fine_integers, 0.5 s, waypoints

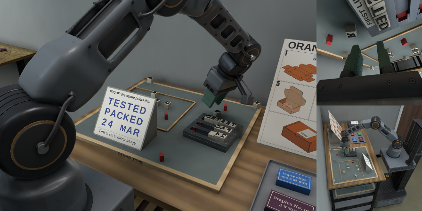R 588 -104 84, 6 38 -92, -94 33 8, 29. Base. Camera -141 -353 469, 75 45 -47, 52 -86 0
58813,-10447,8447,-16309,23288,4080,2914,0,0,0

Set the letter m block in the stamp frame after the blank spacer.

71316,-3639,7419,-11626,27879,874,2914,-1,0,-3
